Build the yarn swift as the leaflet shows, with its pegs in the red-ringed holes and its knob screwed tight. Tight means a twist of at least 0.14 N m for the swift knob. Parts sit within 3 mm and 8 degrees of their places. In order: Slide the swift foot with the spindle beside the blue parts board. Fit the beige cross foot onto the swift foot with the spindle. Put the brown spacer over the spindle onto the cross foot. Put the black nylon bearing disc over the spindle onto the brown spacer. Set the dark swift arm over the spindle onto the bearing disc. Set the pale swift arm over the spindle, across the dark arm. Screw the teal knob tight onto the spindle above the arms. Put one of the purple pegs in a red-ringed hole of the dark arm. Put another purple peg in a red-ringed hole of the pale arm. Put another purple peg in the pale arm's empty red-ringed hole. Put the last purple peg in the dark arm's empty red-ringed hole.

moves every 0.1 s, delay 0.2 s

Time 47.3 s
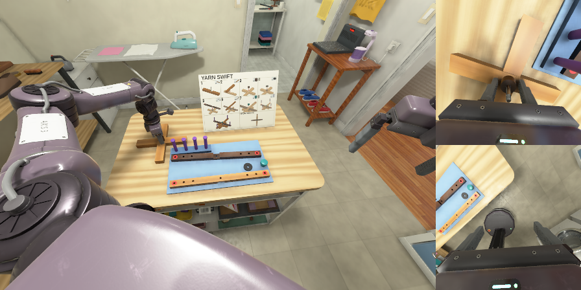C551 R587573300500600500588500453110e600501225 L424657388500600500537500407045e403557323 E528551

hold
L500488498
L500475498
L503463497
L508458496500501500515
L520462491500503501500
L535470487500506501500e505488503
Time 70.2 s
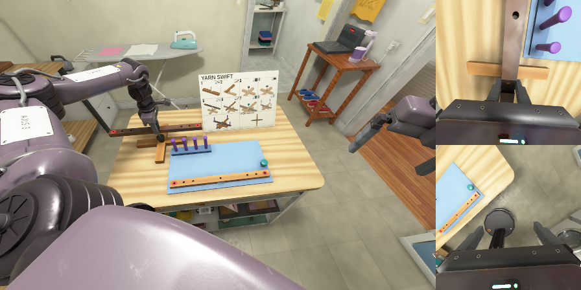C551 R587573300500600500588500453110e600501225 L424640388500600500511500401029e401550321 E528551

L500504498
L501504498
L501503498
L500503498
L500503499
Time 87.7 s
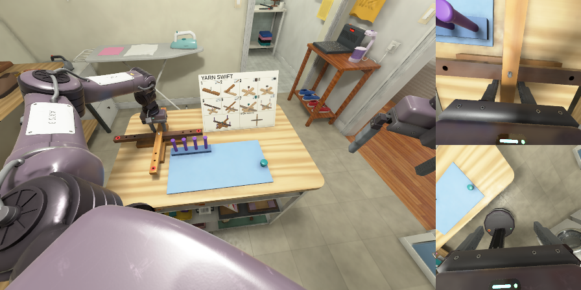C551 R587573300500600500588500453110e600501225 L423650395500600500401500489043e409552327 E528551

L509465495
L519463492500498500500
L533472488500494500500
L543485484500489500500
L544492484500485500500
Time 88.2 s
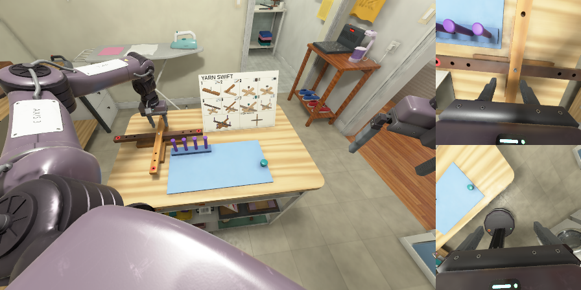C551 R587573300500600500588500453110e600501225 L429635393500600500401500485052e406548325 E528551

L541495485500483500500
L539496486500482500500e513495508
L539497485499482500500e516491509
L539497485500482499500e518492510
L539499485500482500500e518496510
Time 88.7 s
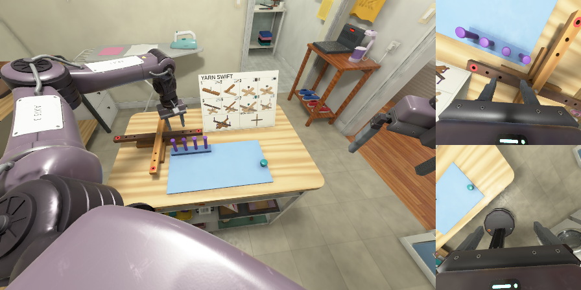C551 R587573300500600500588500453110e600501225 L452632385499600500410500457052e409546327 E528551

L539501486500481500500e520499511
L539503486500482499500e522497511
L538504486500482499500e523495510
L538504486500482500500e526499511
L539505486500482500500e527502511
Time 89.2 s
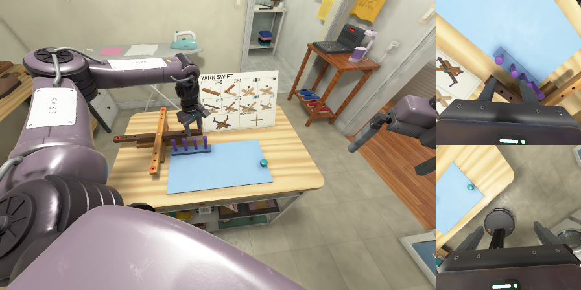C551 R587573300500600500588500453110e600501225 L471633379500600500427500431052e418543332 E528551

L539506486500482500500
L538507486500482500500
L537507485500482500500
L538506486500482500500e531499506
L538506486500482499500e535497505
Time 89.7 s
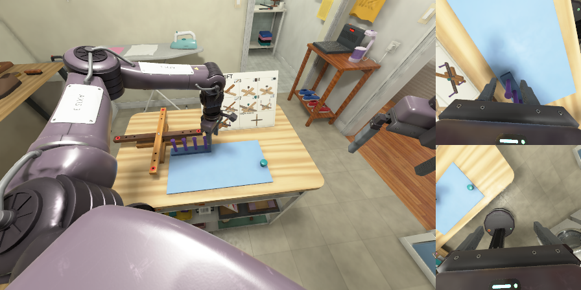C551 R587573300500600500588500453110e600501225 L494637371500600500458500409052e431544337 E528551

L538506487501482500500
L538507486500482500500
L537507486500482500500
L537507487500482499500
L537507486500482499500e537503497
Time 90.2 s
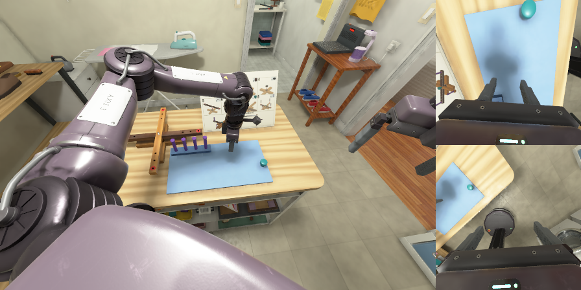C551 R587573300500600500588500453110e600501225 L515641364500600500492500400052e449546339 E528551

L537507486501482500500e539501495
L539505487501482500500e542506492
L540507485500483500500
L540508485500487500500
L538508486500491500500
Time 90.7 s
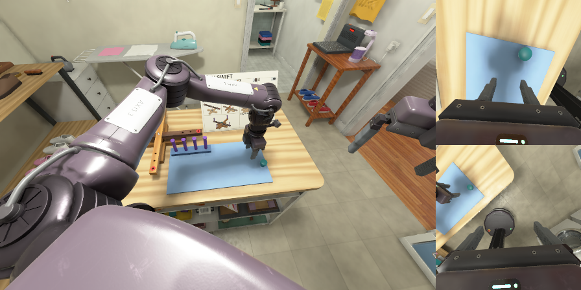C551 R587573300500600500588500453110e600501225 L537645357500600500526500403052e468549338 E528551

L526511490500495499500
L513513495
L504508498
hold
L498500499
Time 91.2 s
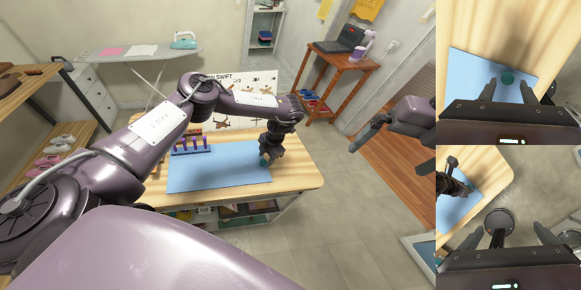C551 R586573300500600500588500453110e599501226 L551651352500600500537500407052e484556332 E528551

hold
hold
hold
L497499500
L496499500
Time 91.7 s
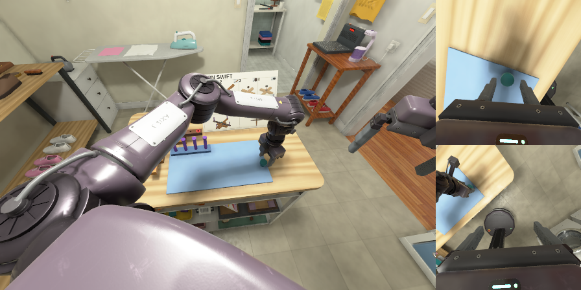C551 R587573300500600500588500453110e599501225 L552651352500600500537500407052e485556331 E528551

hold
hold
hold
L499508500
L499516500
L498518499
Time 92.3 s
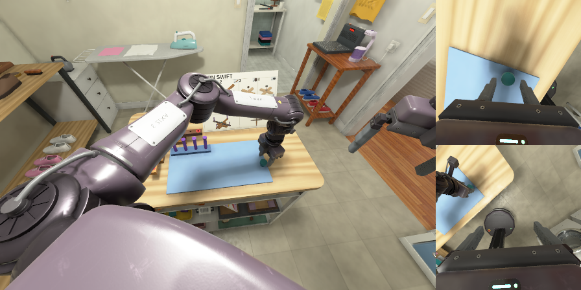C551 R587573300500600500588500453110e599501225 L551651352500600500537500407052e484556331 E528551

L499514499
L499508499
hold
hold
L498499499500500500460
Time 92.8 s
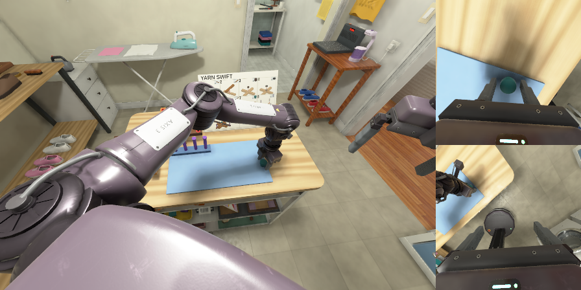C551 R587573300500600500588500453110e599501225 L552659352500600500537500407052e486561330 E528551

L498499499500500500460
L498500499500500500460
hold
L498499499500500500460
hold
hold
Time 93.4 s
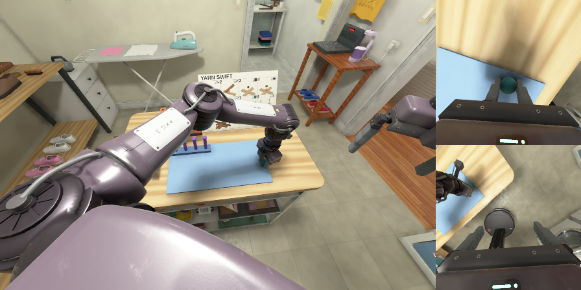C551 R587573300500600500588500453110e599501225 L551659352500600500537500407033e486561330 E528551

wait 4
L488494502
L476488505
L465482509e468484515
L458478511
L453476512
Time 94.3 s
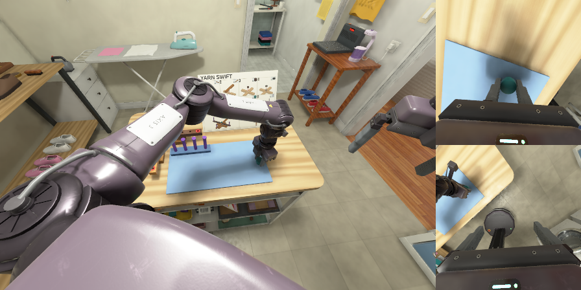C551 R586573300500600500588500453110e599501225 L545656354500600500537500407032e480559333 E528551

L451476512
L451476512
L452476512e458483502
Re501503505 L452476513e462476498
L451478512500499500500e464480495
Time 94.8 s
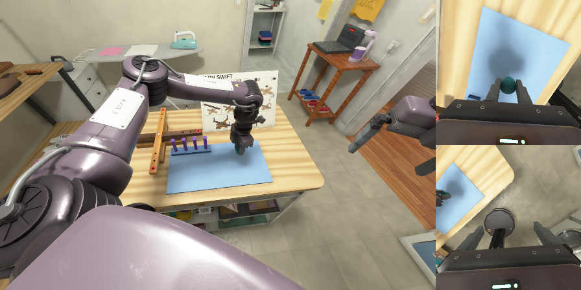C551 R587573300500600500588500453110e600501225 L520643361500600500537500407032e455550340 E528551

L455482511500492500500e465490494
L460486510500486501500e470496494
L467490508500483501500e478499495
L473492506500482500500e482499495
L475494505500481500500e487495495
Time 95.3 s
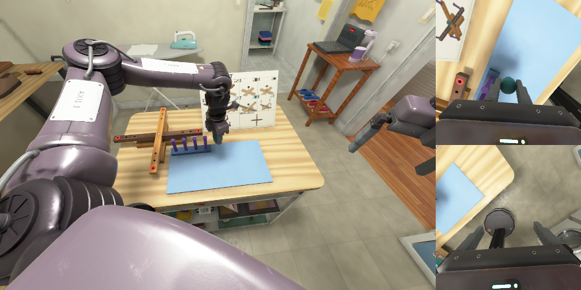C551 R587573300500600500588500453110e601502226 L497634367500600500547500412032e434541337 E528551

L475495506500481501500e488495495
L475495506500482500500e487498495
L474496506500482500500
L474496506500481500500
L474496506500481500500
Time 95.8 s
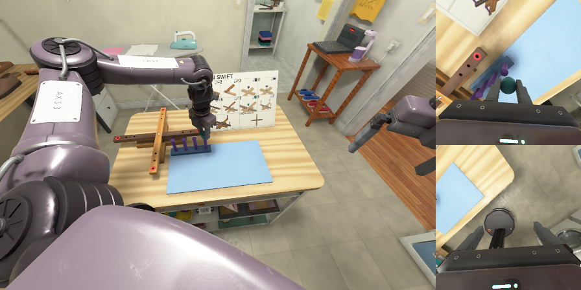C551 R587573300500600500588500453110e600502226 L483631371500600500575500434032e423540333 E528551

L474498506500482500500
L474499506500482501500
L475499506501482501500
L475499505501481500500
L474500505500481500500
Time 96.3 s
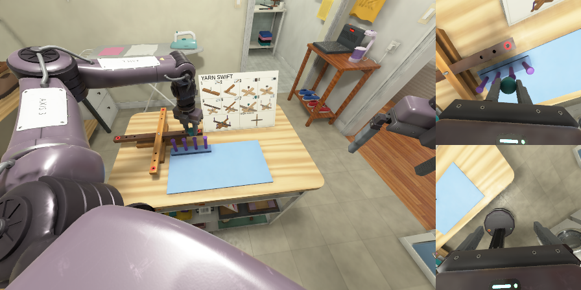C551 R587573300500600500588500453110e601502226 L468630375500600499593500464032e414542329 E528551

L474501506500482500500
L475502506500482500500
L475502506500481500500e493501495
L475502505500481500500
L475501506501482500500
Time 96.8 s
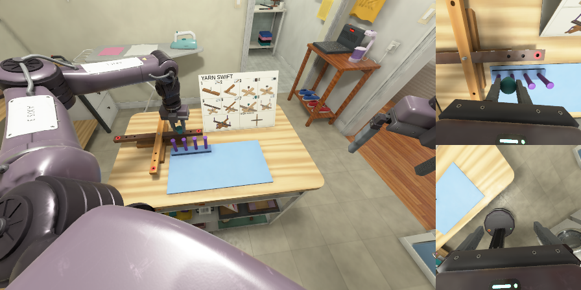C551 R587573300500600500588500453110e601502226 L453631380500600500600500503032e407545325 E528551

L475502505500482501500
L475502505500482501500
L475502506500482500500
L474502506500482500500
L471502506501483500500
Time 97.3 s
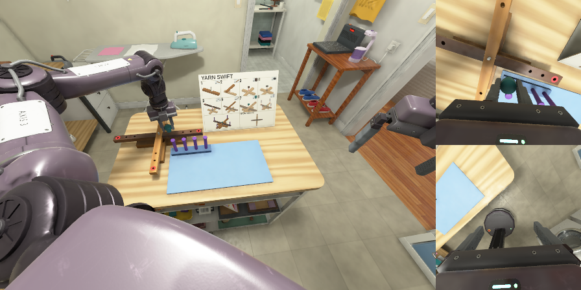C551 R587573300500600500588500453110e601502226 L439633384500600500593500538032e403547322 E528551

L470503507501486500500
L476508505500491500500
L485511502
L494507501
L499502499
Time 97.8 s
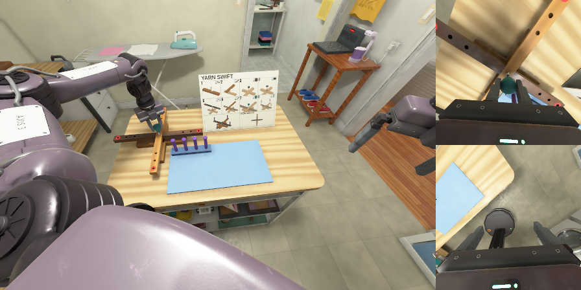C551 R587573300500600500588500453110e601502226 L425636388501600500580500560032e400549320 E528551

hold
hold
hold
hold
L501498499
L502498498
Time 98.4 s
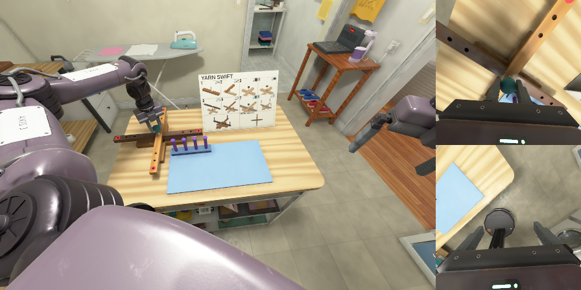C551 R587573300500600500588500453110e601502226 L423638388500600500581500559032e400550320 E528551

L502498498
hold
hold
L501500499
L501502499
L500504499
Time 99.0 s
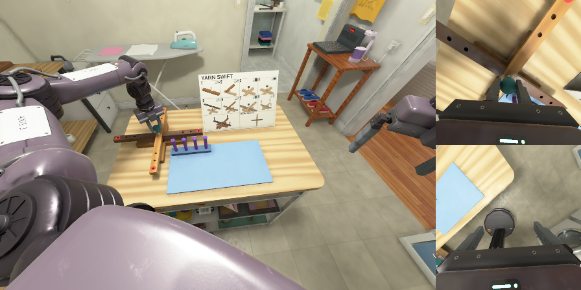C551 R587573300500600500588500453110e601502226 L424637388500600500581500559032e400549320 E528551

L500505499
L500505499
L500504498
L500504498
L501504498
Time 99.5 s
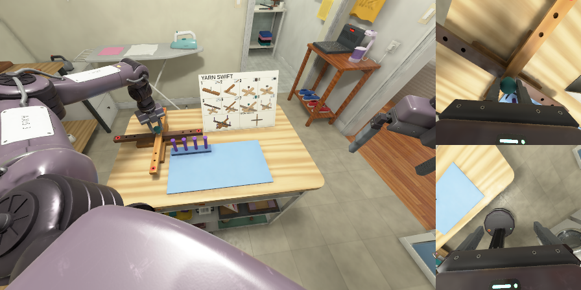C551 R587573300500600500588500453110e601502226 L424640388500600500581500559032e401550321 E528551

L501503499
L500499498
hold
L501499499
hold
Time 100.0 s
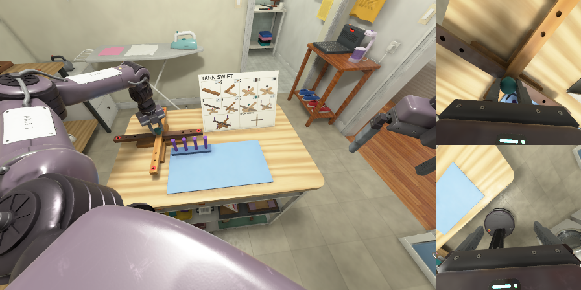C551 R587573300500600500588500453110e601502226 L424642388500600500581500559032e401551321 E528551

hold
hold
L501500499500521500504
L501500499500543500500
L500501499501551500500
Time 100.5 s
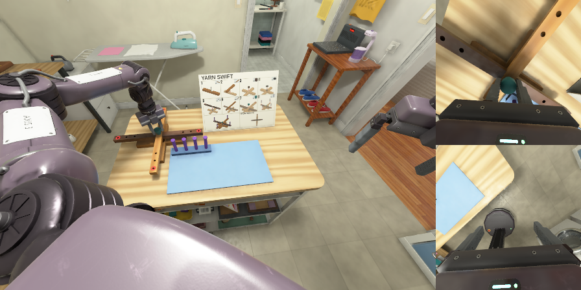C551 R587573300500600500588500453110e601502226 L424642388500600500583500556032e401550321 E528551

L500502499501551500500
L500502499500551500500e504495503
L500502499500552500500
L500502499500552500500
L500502499500551500500
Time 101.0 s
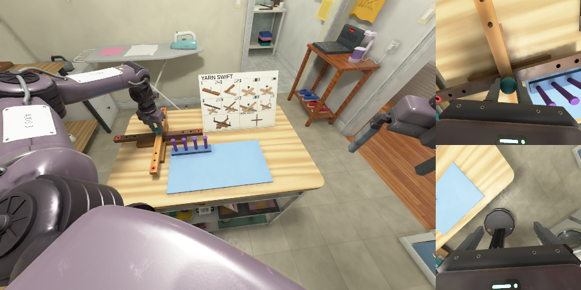C551 R587573300500600500588500453110e601502226 L424642389500600500597500474032e401549322 E528551

L500502499500551500500
L500503499500551500500
L500503499501551500500
L500503499501552500500
L500502499500552500500
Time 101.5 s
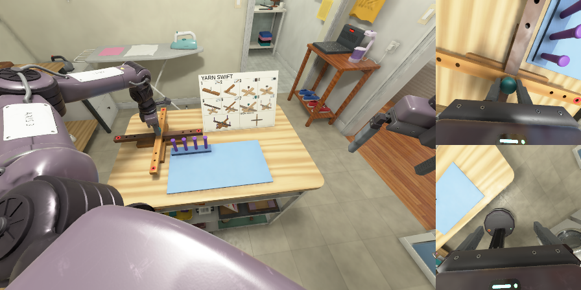C551 R587573300500600500588500453110e601502227 L424642389500600500525500403032e402548323 E528551

L500502499500551500500
L500502499501551500500e499505500
L500502499501552500500
L500502499500551499500
L500502500500551499500
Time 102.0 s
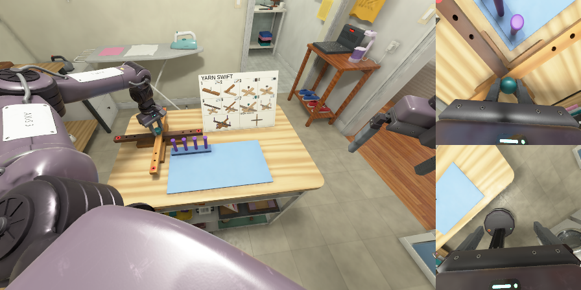C551 R587573300500600500588500453110e601502226 L424642388500600500434500425032e402549322 E528551

L500502500501552500500
L500502500501552500500
L500502499501551499500e501503501
L500502499501551499500
L500501499501552500500
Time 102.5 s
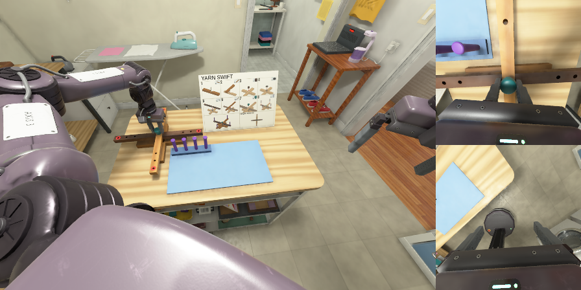C551 R587573300500600500588500453110e601502227 L424642389500600500400500503032e402548323 E528551

L500500499500551500500
L501500499500551500500e503502503
L501499499500548500510
L501499499500530500500
hold
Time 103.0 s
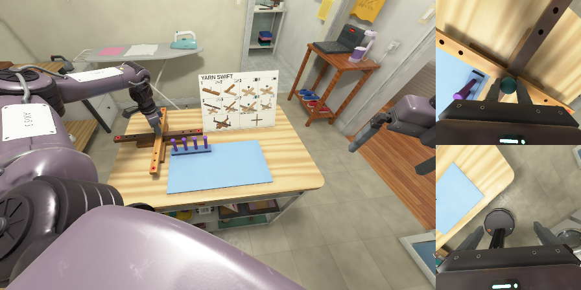C551 R587573300500600500588500453110e601502226 L424642388500600500453500588032e402548322 E528551

hold
L500499498500497500500
L499498498500479500500
L499498498500458500500
L500499498500450500500
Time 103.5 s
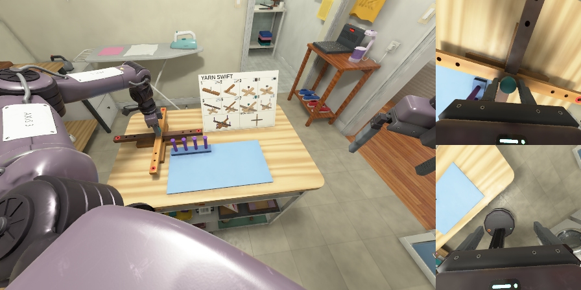C551 R587573300500600500588500453110e601502226 L424642388500600499463501593042e402548322 E528551

L501499498500449500500
L501499499500448500500
L500499499500448500500
L500499498500449500500
L500499498500449501500e502501502
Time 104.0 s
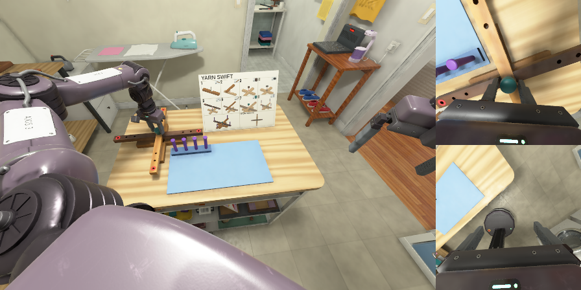C551 R587573300500600500588500453110e601502226 L424642388501600500403501524042e401551321 E528551

L500499498500448501500
L501499499500448500500
L500499498500449500500
L501498499500449500500
L501499499500449500500e503500503
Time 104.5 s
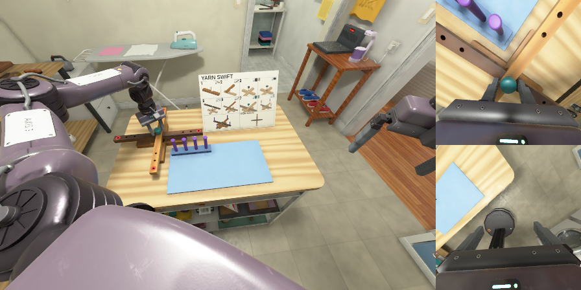C551 R587573300500600500588500453110e601502226 L424642388500600500426500432042e401552321 E528551

L500499498500448500500
L501499498500448500500
L500499498500449500500
L500499499500449500500
L500499498499448500500
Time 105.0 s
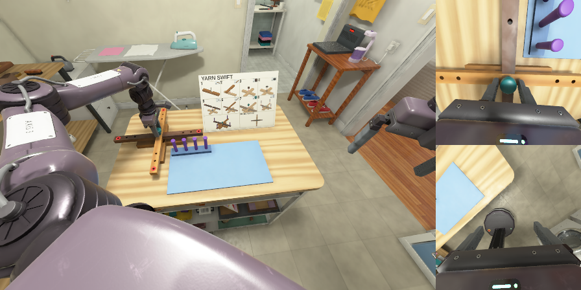C551 R587574300500600500588500453110e601502226 L424643388500600500515500401042e400554321 E528551

L501499498499448500500
Re499501503 L501499499500449500500e503499503
L501499499500449500500
L501498499500448500500
L500499498500448500500
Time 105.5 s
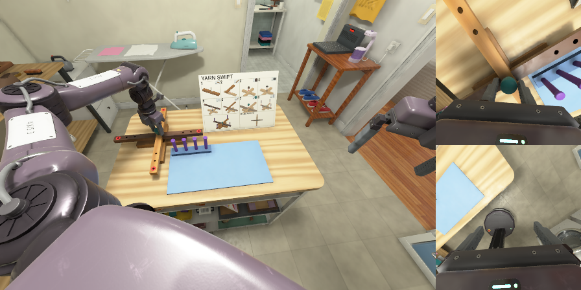C551 R587573300500600500588500453110e601502226 L424643388500600500591500458042e400555321 E528551

L500498498500448500500
L500499498500449500500
L500499498500452500500
L500499498500470500500
L501499499500490500500
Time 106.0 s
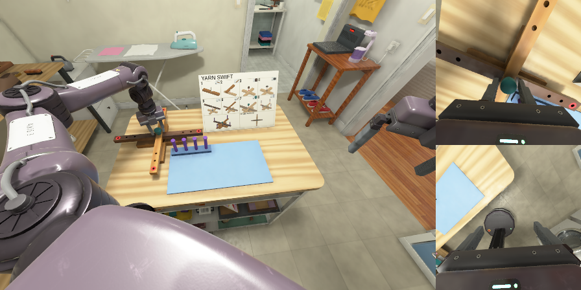C551 R587573300500600500588500453110e601502226 L424642388500600500590500544042e400556320 E528551

hold
L501498499500500500485
L500498498
hold
hold
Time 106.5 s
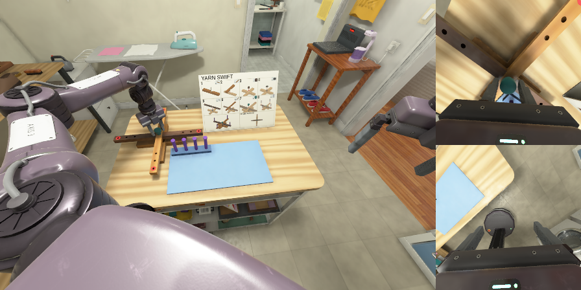C551 R587573300500600500588500453110e601502226 L424642388500600500575500566042e400557321 E528551

hold
hold
L500499499500500500494
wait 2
Re499501503 L500500498501522500500e502496502
L500501498501544500500
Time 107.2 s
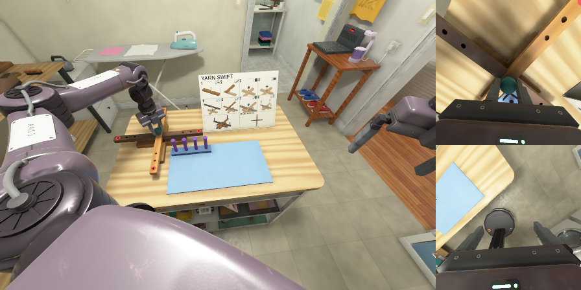C551 R587573300500600500588500453110e601502226 L424642388501600500575500566032e400557321 E528551

L500502499500552500500
L500502499500552500500
L500503498500552500500
L500503498500552500500
L500503498500552500500
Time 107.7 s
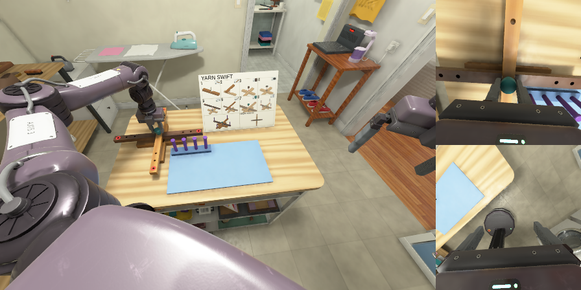C551 R587573300500600500588500453110e601502226 L424642389500600500600500500032e400555321 E528551

L500503498500552500500e502496502
L500503499500552500500
L500503499500552500500
L500503499501552500500
L500503499501552500500
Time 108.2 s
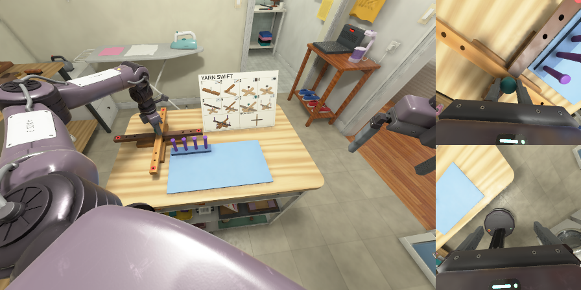C551 R587573300500600500588500453110e601502227 L424642389500600500556500417032e401554322 E528551

L500503499500552500500
L500503499500552500500e502495502
L500503499501552500500
L500503499500552500500
L500503499500552500500
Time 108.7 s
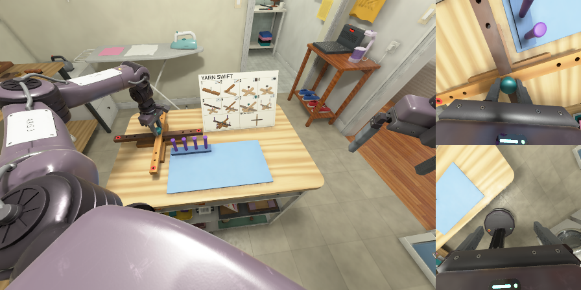C551 R587573300500600500588500453110e601502227 L424642389500600500462500408032e401552322 E528551

L500503499501552499500
L500503499501552499500
L500503499500549500500
L500503499500537500500
L500503499500524500500e502497502
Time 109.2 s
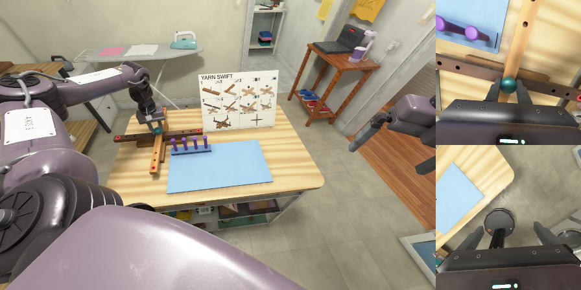C551 R587572300500600500588500453110e601502227 L424642389500600500404500471032e401551322 E528551

L500503499500519500500
L500502499500518500500
L500502499500517500500
L500502499500519500500
L500502499501532500500
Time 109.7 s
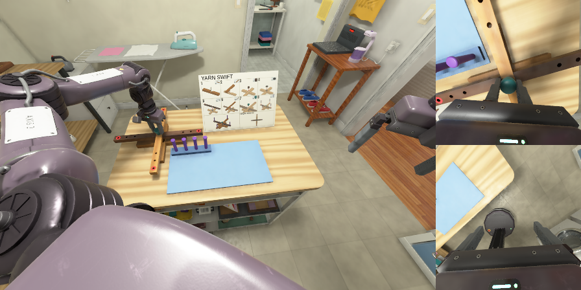C551 R587573300500600500588500453110e601502227 L424642389500600500405500531032e401551322 E528551

L500501499501543499500
L500500499500536499500
L500500499500524500500e503495502
L501500499500518500500
L501500499500517500500
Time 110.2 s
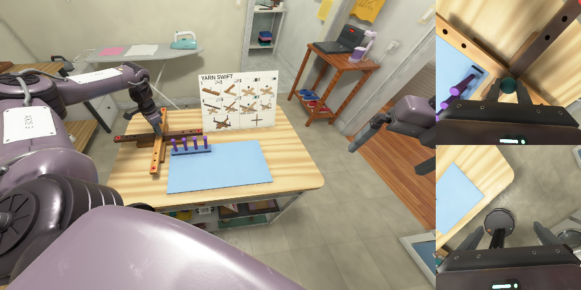C551 R587573300500600500588500453110e601502226 L424642389501600500438501578032e401550322 E528551

L501499499501517500500
L501499498501516500510
L500499499500510500500
L500499499500504500500
hold
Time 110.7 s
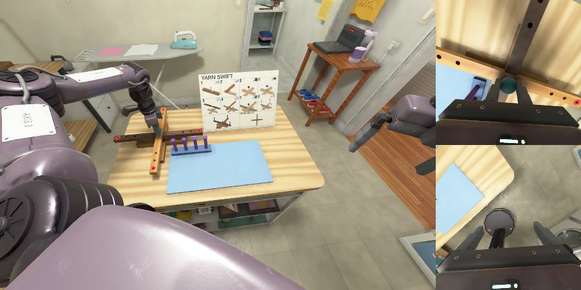C551 R587573300500600500588500453110e601502226 L424642388501600500466500594032e401549321 E528551

hold
hold
L501499498500498500500
L501499498500492500500
L501498498500486500500
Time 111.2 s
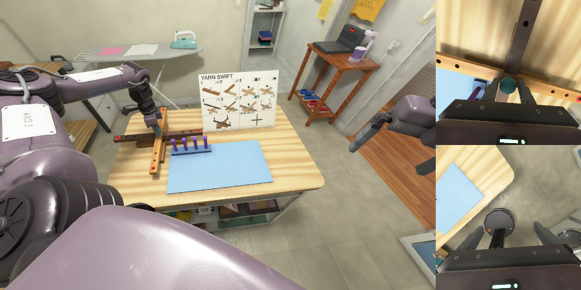C551 R587573300500600500588500453110e601502226 L424642388501600500470500595042e402549321 E528551

L500499498500484500500
L500499499500483500500
L500499499500483500500
L501499498500481500500
L501499498500469501500
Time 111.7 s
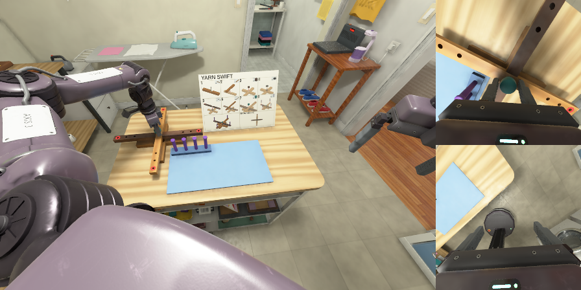C551 R587573300500600500588500453110e601502226 L424642388501600500447501585042e401549321 E528551

L500499498500456501500
L500499499500449500500e502501502
L500499499500448500500
L500498498500448500500
L500499498500448500500
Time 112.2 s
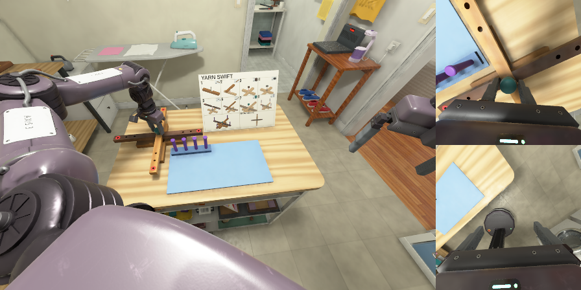C551 R587573300500600500588500453110e601502226 L424642388501600500406501534042e401551321 E528551

L501499498500449500500
L500499498500449500500
Re498500503 L500499498500448500500e503500503
L500499498499448500500
L501498499500449500500
